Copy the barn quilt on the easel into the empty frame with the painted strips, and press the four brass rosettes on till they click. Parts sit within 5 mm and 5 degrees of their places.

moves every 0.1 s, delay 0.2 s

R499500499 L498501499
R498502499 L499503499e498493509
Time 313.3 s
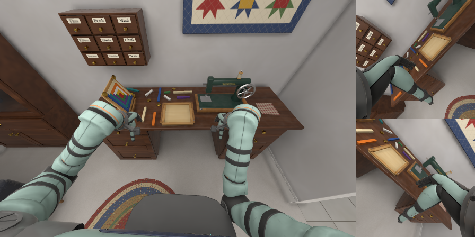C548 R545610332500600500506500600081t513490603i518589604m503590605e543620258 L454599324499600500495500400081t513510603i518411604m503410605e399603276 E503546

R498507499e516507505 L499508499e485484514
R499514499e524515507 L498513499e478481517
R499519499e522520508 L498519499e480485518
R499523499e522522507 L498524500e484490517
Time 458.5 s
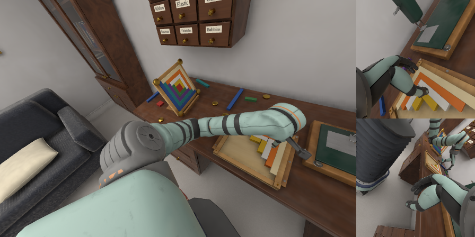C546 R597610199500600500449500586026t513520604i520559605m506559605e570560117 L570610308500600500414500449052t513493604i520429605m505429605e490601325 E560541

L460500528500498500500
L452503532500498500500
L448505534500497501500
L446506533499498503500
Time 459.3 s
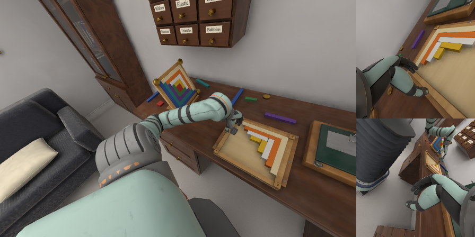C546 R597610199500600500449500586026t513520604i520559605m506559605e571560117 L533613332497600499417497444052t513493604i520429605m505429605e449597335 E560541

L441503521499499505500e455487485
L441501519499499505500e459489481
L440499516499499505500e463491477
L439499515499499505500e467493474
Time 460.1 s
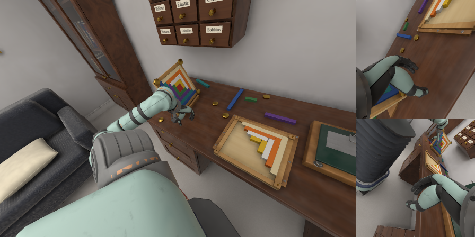C546 R597610199500600500449500586026t513520604i520559605m506559605e571561117 L479612350484599495419485443052t513493604i520429605m505429605e400586308 E560541

L440496520500497501500
L441496525500495500500e494497490
L444497530500494499500e500500500
L451499538501494498500e505502512
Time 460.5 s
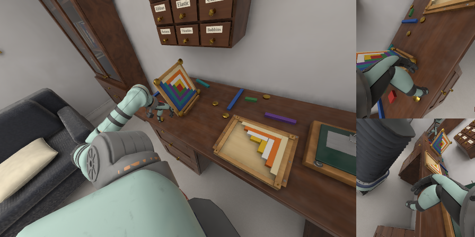C546 R598610199500600500449500586026t513520604i520559605m506559605e571561117 L456609357483598494422483440052t513493604i520429605m505429605e393584297 E560541

L461501546502493496500e511504524
L474505553503492495500e518506536
L486508557503492495500e525508543
L497511557503493495500e531510545
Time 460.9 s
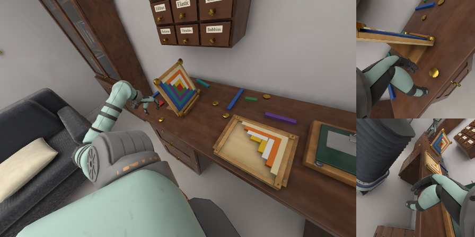C546 R598610199500600500449500586026t513520604i520559605m506559605e571561117 L437609376490599495427489432052t513493604i520429605m505429605e394585297 E560541

L505513553504494495500
L508515543504495496500
L508516532503497498500
L505515519502498499500
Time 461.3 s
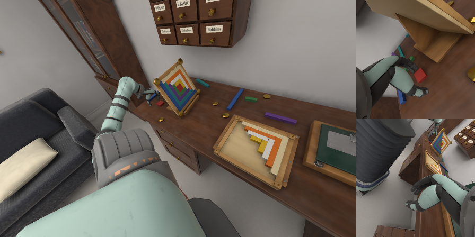C546 R597610199500600500449500586026t513520604i520559605m506559605e571560117 L437613400498600498434497425052t513493604i520429605m505429605e404588313 E560541

L503512508
L502507502
hold
L500502499
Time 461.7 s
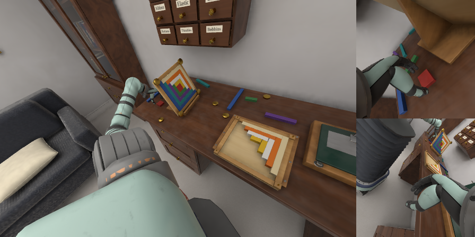C546 R597610199500600500449500586026t513520604i520559605m506559605e571560117 L439618408500600500435500424052t513493604i520429605m505429605e411589319 E560541

hold
L500501499500500499500
L502504499500501499500
L503508498
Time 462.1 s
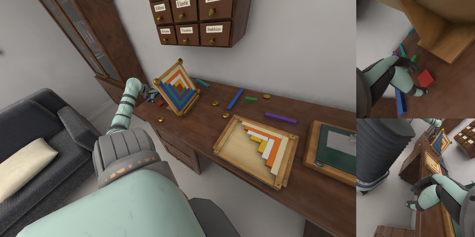C546 R597610199500600500449500586026t513520604i520559605m506559605e571560117 L440619408500600500436500424052t513493604i520429605m505429605e411590319 E560541

L503512498500501500500
L502513499
L500511499500501500500
L500507498t500496500i500503500m500503500
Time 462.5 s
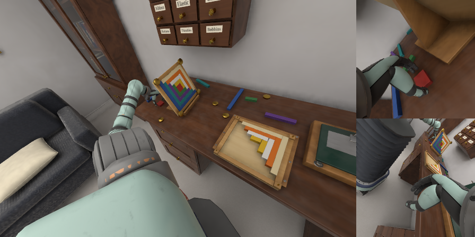C546 R597610199500600500449500586026t513520604i520559605m506559605e571560117 L441623408500600500434500424052t513493604i520429605m505429605e412591319 E560541

Lt500493500i500505500m500508500
L499501499i500505500m500510500
Lt500495500i500505500m500504500
Lt500496500i500505500m500504500
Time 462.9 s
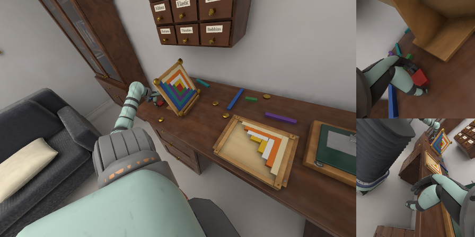C546 R597610199500600500449500586026t513520604i520559605m506559605e571560117 L441625408500600500434500425044t513489604i520432605m505433605e413593319 E560541

Lt500501500m500499500
Lt500499500i501500500m500501500
Lt500492499i500502500m500503499
Lt501485498i500505500m500506499
